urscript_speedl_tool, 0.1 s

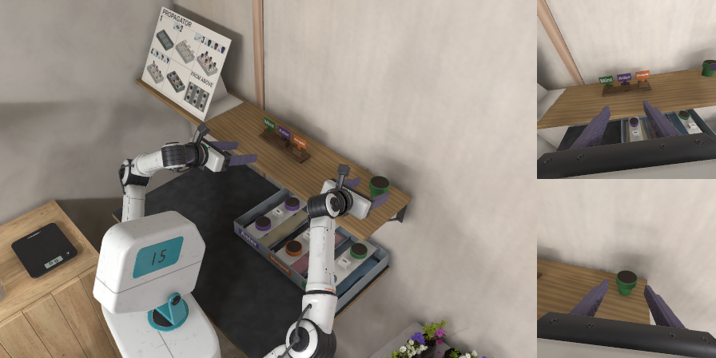R 280 859 922, 61 42 68, 74 0 -67, 82. L -82 849 1082, 66 43 62, 69 0 -73, 76. Base. Camera 2153, 0 66 75, 100 1 0

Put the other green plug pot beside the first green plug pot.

speedl(in_tool([0.015, -0.002, 0.059, 0.00, 0.00, 0.00]), a=5) # right
rq_move(98) # right
speedl(in_tool([0.000, 0.000, 0.000, 0.00, 0.00, 0.00]), a=5) # left
rq_move(103) # left
set_base([0.000, 0.000, 0.00])
